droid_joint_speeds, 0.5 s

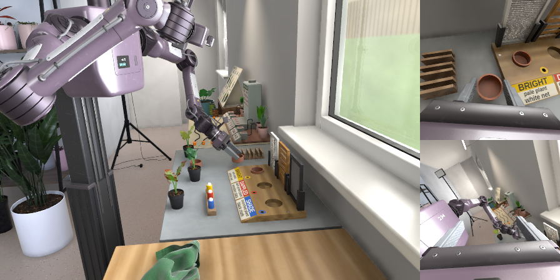R joints 40 58 -17 113 -61 56 -97, 404 -104 562, -21 97 -7, 91 17 -38, 110. L joints 43 69 -112 104 30 -34 -98, 437 321 58, 73 2 -68, 2 -100 0, 54. Torso joints 940. Base. Camera 700 -906 522, -29 91 -30, 96 29 -5

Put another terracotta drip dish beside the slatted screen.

[0.00, 0.00, 0.00, 0.00, 0.00, 0.00, 0.00, 0.00, 0.29, -0.29, 0.12, 0.00, -0.51, -0.09, 0.05, 0.53, 0.000, 0.000, 0.000, 0.000]
